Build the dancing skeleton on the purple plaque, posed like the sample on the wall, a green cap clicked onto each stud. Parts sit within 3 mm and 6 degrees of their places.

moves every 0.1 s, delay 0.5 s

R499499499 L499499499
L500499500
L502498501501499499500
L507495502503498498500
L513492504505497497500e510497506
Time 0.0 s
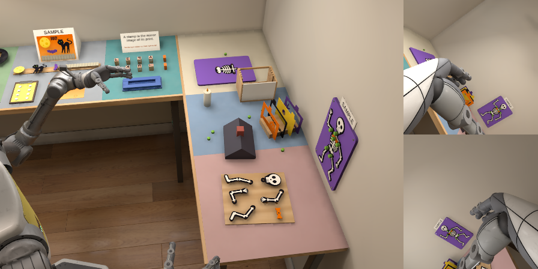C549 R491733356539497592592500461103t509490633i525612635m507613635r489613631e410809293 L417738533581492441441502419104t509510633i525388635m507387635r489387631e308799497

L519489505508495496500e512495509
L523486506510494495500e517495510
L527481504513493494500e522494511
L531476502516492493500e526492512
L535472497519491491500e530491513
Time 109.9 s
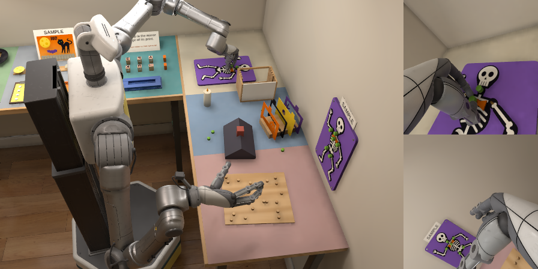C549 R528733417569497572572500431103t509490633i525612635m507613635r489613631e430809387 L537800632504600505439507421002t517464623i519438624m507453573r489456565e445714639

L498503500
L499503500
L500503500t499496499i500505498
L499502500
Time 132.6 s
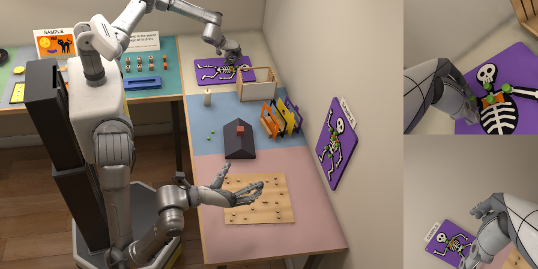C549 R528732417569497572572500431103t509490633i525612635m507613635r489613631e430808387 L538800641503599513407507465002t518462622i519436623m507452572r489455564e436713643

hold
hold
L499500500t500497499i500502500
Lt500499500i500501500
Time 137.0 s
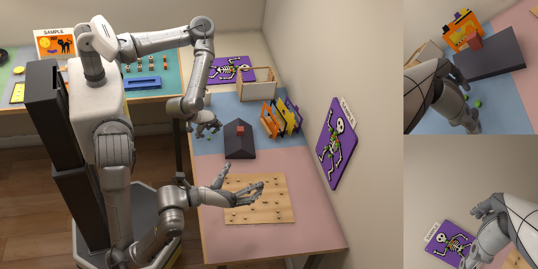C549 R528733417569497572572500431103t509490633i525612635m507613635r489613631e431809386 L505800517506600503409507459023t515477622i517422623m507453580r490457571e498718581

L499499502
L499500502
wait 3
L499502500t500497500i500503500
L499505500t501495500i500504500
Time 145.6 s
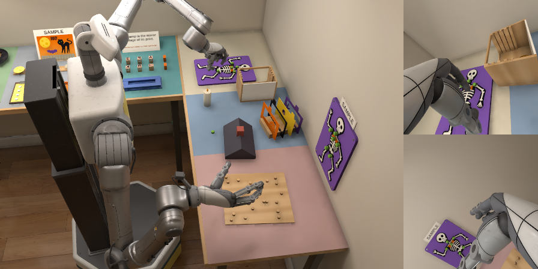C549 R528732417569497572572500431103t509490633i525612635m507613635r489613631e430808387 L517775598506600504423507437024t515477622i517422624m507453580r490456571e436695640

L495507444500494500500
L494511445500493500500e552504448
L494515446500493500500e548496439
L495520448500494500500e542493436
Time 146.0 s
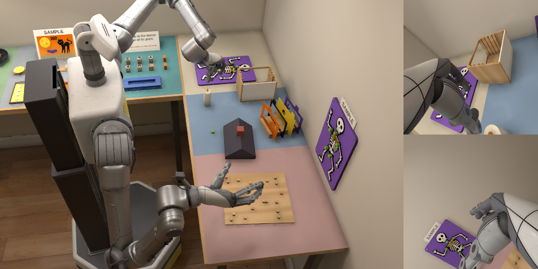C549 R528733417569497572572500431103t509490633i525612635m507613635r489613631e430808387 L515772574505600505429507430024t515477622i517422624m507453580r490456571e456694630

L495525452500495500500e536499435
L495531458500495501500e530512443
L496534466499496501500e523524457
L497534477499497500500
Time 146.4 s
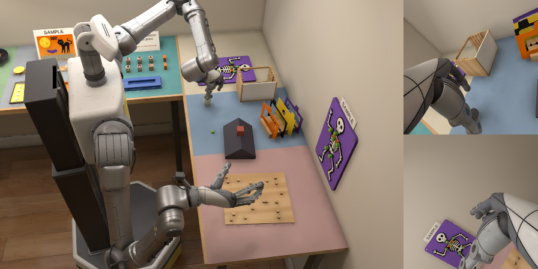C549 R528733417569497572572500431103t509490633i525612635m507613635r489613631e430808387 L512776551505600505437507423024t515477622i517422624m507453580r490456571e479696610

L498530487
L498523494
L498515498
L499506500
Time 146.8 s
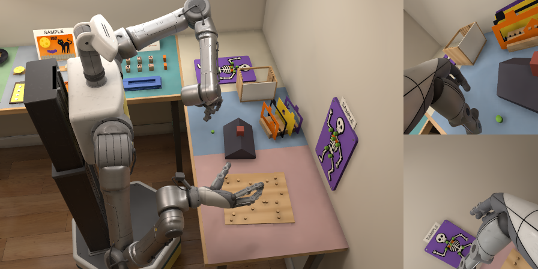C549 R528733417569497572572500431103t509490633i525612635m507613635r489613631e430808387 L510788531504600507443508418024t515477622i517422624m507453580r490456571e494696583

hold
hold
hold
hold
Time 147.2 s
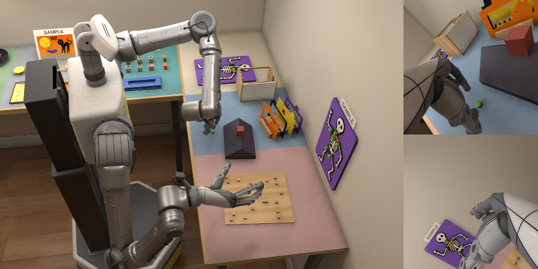C549 R528733417569497572572500431103t509490633i525612635m507613635r489613631e430808387 L510799526504600506445507417024t515477622i517422624m507453580r490456571e499707573

L499500501
L498500502
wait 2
L499499501
hold
L499500501t500498500i500502500
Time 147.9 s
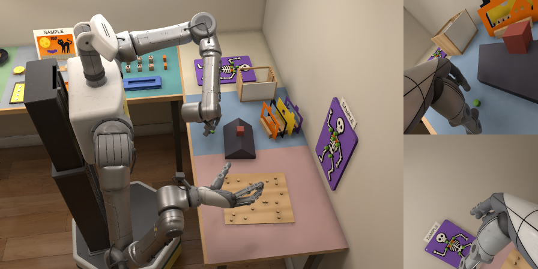C549 R528733417569497572572500431103t509490633i525612635m507613635r489613631e430808387 L510800526504600506444507417024t515477622i517422624m507453580r490456571e500708573

L499502501t501495500i501506500
L500505501500499500500
L500508500t501495500i501505500
L500509500t501496500i501505500
L499508500t500496500i500505500
L499505501t501496500i500505500
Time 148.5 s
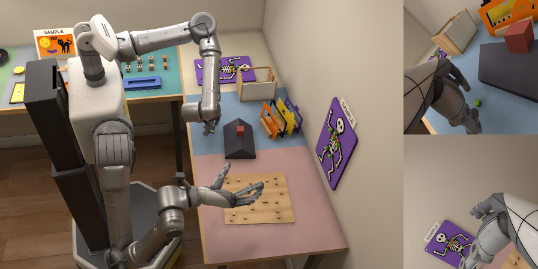C549 R528733417569497572572500431103t509490633i525612635m507613635r489613631e430808387 L510801526504600506444507417022t515476622i517423624m507453580r490456571e500708574

L499503501t501496500i500505500
Lt501496500i501505500
Lt501496501i501506500
Lt501496501i501506500
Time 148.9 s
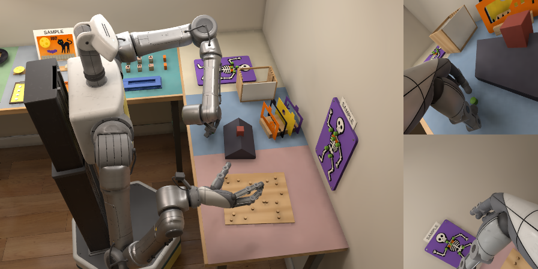C549 R528733417569497572572500431103t509490633i525612635m507613635r489613631e430808387 L510804526504600506445507417013t516470622i518430624m507453580r490456571e500711573

Lt501495500i501506499
Lt500498499i500502498
L499500501t500496498i500504497m500500497r500500497
L499498501
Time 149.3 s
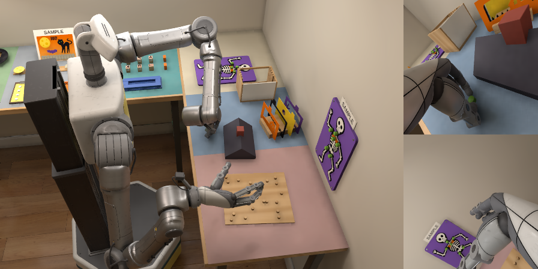C549 R528733417569497572572500431103t509490633i525612635m507613635r489613631e430808387 L510805526504600506445507417005t517466622i519435624m507453580r490456571e500712573

L499492501t501495499i501505499m500500496r500500497
L499484501m500500497r500500497
L499473506
L500463512m500500497r500500497
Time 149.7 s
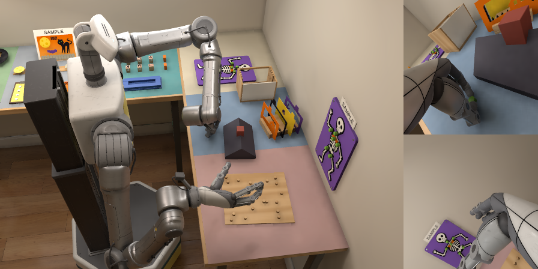C549 R528733417569497572572500431103t509490633i525612635m507613635r489613631e430808387 L510805526504600506445507417003t517464623i519438624m507453580r490456571e500712573

L500459523
L501459533m500500497r500499498
L501464541
L502469546
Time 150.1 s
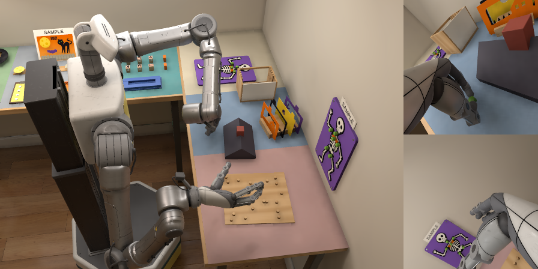C549 R528733417569497572572500431103t509490633i525612635m507613635r489613631e430808387 L510801527504600506445507417002t517464622i519438624m507453575r490456567e500710573

L502476549500500500500
L502480552
L502485554
L503488555
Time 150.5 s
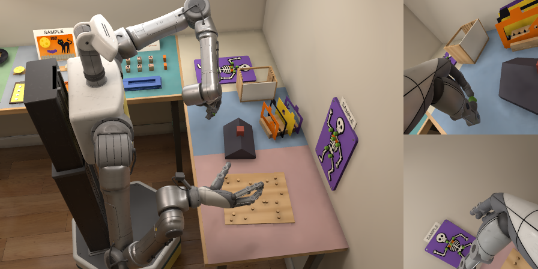C549 R528733417569497572572500431103t509490633i525612635m507613635r489613631e430808387 L511784537504600506445507417002t517464622i519438625m507453572r490456564e494696584

L502493555
L502496555
L502500555
L502502555
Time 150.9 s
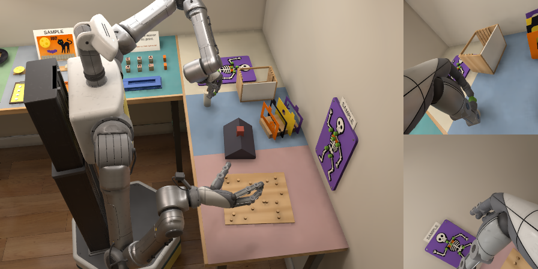C549 R528733417569497572572500431103t509490633i525612635m507613635r489613631e430808387 L512775558504600505445507417002t517464622i519438625m507453571r490455564e480687604

L502505555e462504523
L502507555e465505519
L503510554e469508517
L503514553e474510514
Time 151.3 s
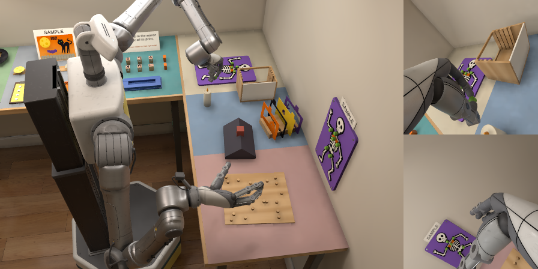C549 R528733417569497572572500431103t509490633i525612635m507613635r489613631e430808387 L514772581504600505445507417002t517464622i519438625m507453571r490455564e462685622

L502519551
L502523548
L502528543
L502532536
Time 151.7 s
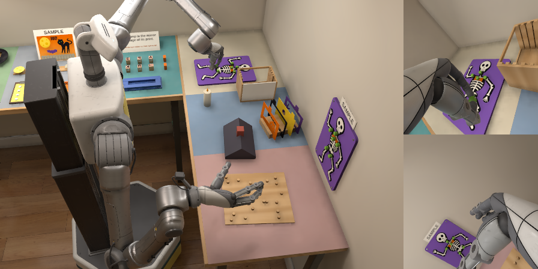C549 R528733417569497572572500431103t509490633i525612635m507613635r489613631e430808387 L516775604503600505445506417002t517464622i519438625m507453571r490455564e446687633

L501532525
L500529514
L500522505
L500514500
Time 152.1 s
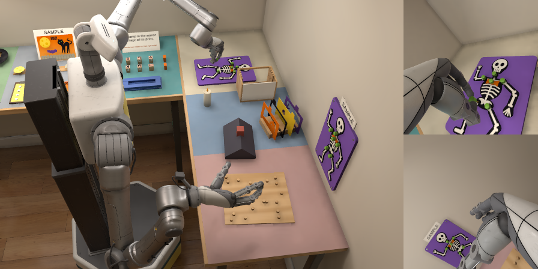C549 R528732417569497572572500431103t509490633i525612635m507613635r489613631e431809386 L518784625503600506445506417002t517464622i519438625m507453571r490455564e436692638

L500506499
L499501499
hold
hold
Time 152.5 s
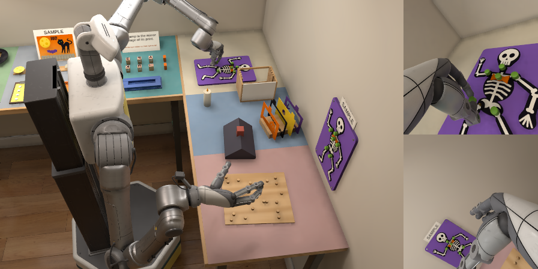C549 R528732417569498572572500431103t509490633i525612635m507613635r489613631e431809386 L518797635503600506445506417002t517464622i519438625m507453571r490455564e436698640

hold
hold
L500499499
hold
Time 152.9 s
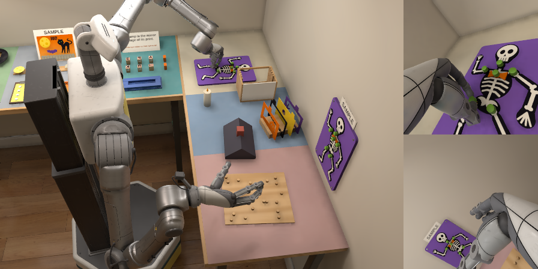C549 R528732417569497572572500431103t509490633i525612635m507613635r489613631e431809387 L518800635504600506445507417002t517464622i519438625m507453571r490455564e438700640

L500499499
hold
L499499499
hold
L499500500
L500501501
L500502501
L499503500
L499503499
L499503499
Le505499498
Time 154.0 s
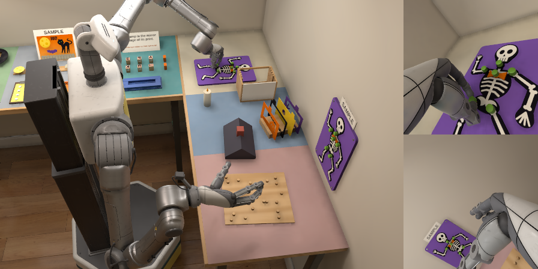C549 R528732417569497572572500431103t509490633i525612635m507613635r489613631e431809387 L519800635504600506445507417002t517464622i519438625m507453571r490455564e438700640

L499500500
hold
L499500500
hold
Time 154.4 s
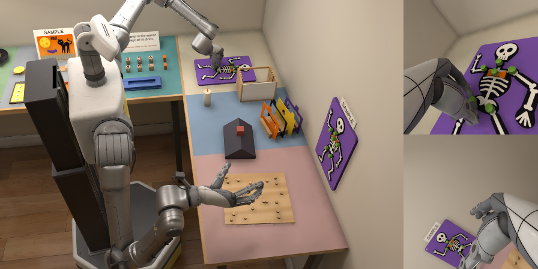C549 R528732417569497572572500431103t509490633i525612635m507613635r489613631e431809387 L519801635504600506445507417002t517464622i519438625m507453571r490455564e438701640

hold
Lt501496499i500503498
L499500500t500499500i500501500
Lt500501500i500499500
hold
Lt500501500i500499500
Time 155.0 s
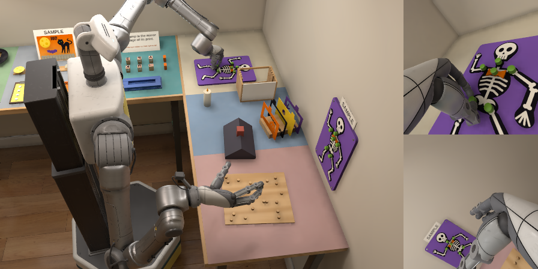C549 R528733417569497572572500431103t509490633i525612635m507613635r489613631e430809387 L519802635504600506445507417002t517464622i519438625m507453571r490455564e439700640

L499498500t500501500i500499500
L499492499500501500500t500503500i500497500
L499487499501502499500t499507500i499492500m500500503r500501502
L499487499502507496500t499505499i499493499m500500505r500501505
L498491499502512494500t500502500i499496499m500500506r500501506
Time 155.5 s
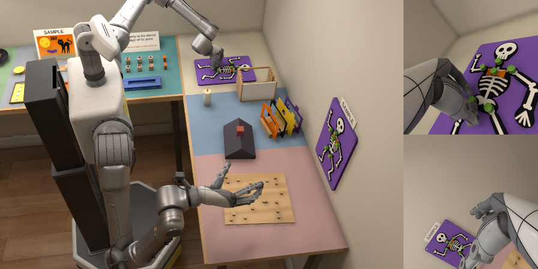C549 R528733417569497572572500431103t509490633i525612635m507613635r489613631e430809387 L519802635504600506445507417004t517465623i519437625m507453571r490455564e439700640

L497494500503516492500t500498500m500500505
L497495500503517492500m500500504r500500503
L497495499503516492500
L497495499503516491500
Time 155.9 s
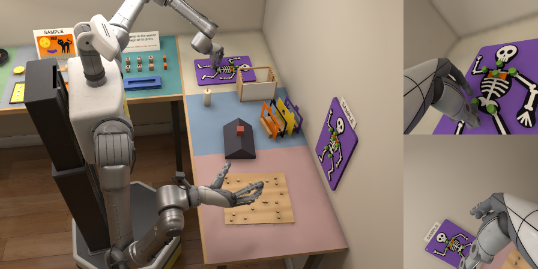C549 R528732417569497572572500431103t509490633i525612635m507613635r489613631e430809387 L519799635505600507443508418011t516470622i519432625m507453573r490456565e438699640

L497494499504516491500
L498494500504517491500
L498495500503517492500
L497496499502516492500e474514505
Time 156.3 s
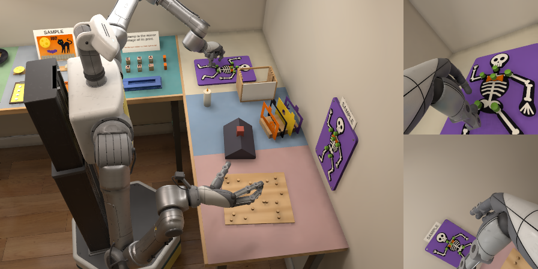C549 R528732417569497572572500431103t509490633i525612635m507613635r489613631e430809387 L518797635517598508428518433012t516469622i518430624m507453579r490457571e429699642

L497496499502514493500e468525507
L497496500503512493500e470528506
L498495502502510494500e474524504
L498496501501508495500e482518502
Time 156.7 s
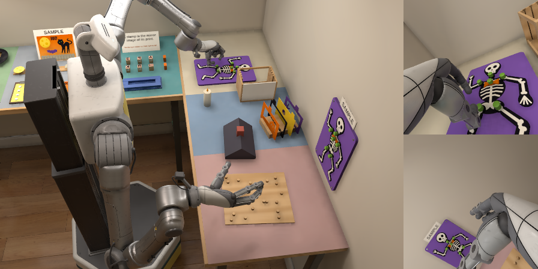C549 R528732417569497572572500431103t509490633i525612635m507613635r489613631e430809387 L518795635531595507417531454011t516469622i518430624m507453580r490457571e420699644

L498497501501506496500e488512501
hold
hold
hold
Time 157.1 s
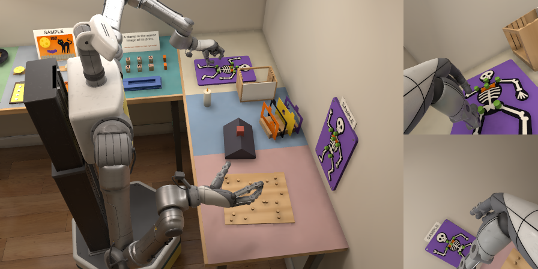C549 R528732417569497572572500431103t509490633i525612635m507613635r489613631e430808387 L518793634541591504413540472011t516469622i518430624m507453580r490457571e408707647

hold
Lt500499500i500499501
Lt502489501i499483505m499503508r500501503
Lt506461500i499455504m497484540r499498524
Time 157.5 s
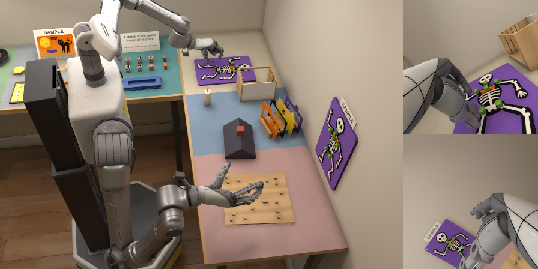C549 R528732417569497572572500431103t509490633i525612635m507613635r489613631e431809387 L518792635544590502413544479011t516469622i518430624m507453580r490457571e402712647

Lt510444491i505433491m497432554r495463555
Lt512441478i508439481m498386522r492406544
Lt508461479i509461478m500402494r492390506
Li507484486m501448478r496422478
Lt502493494i504498498m501488490r500479488
Lt500503500i497517515m500508505r501502502
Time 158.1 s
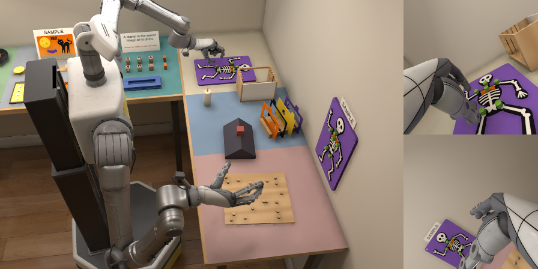C549 R528732417569497572572500431103t509490633i525612635m507613635r489613631e431809387 L518792635545590502413544478007t518456625i517411629m506455593r490458578e402712647

Lt497517500i490552530m499558521r502536520
Lt495536492i491582526m501601496r505585507
Lt494548480i496580511m502596460r507597470
Lt495543478i501552501m502555450r506568444
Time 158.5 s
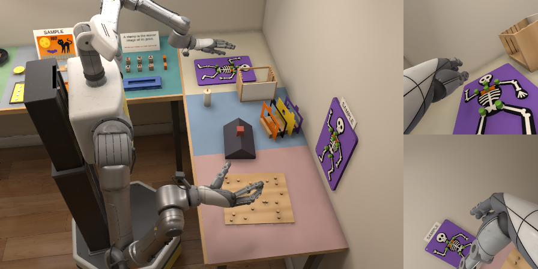C549 R528732417569497572572500431103t509490633i525612635m507613635r489613631e431809387 L518792635545589502413544478038t529399605i526348608m504341617r481350612e402712647

Lt496538473i503537498m501515470r503525453
Lt497534471i504530497m501502492
Li504529496m500501497r500501494
L499500499t498530465i503522496m500501497
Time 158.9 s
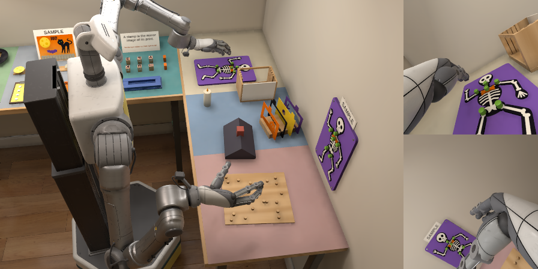C549 R528732417569497572572500431103t509490633i525612635m507613635r489613631e431809387 L518792635545590502413544478000t528408609i518390635m504398635r483388629e402712647

L500505499
L500510499500501500500i500501499m500501497
L499512499t500502497i500504498m500500498
L498510499t500500498i500504499
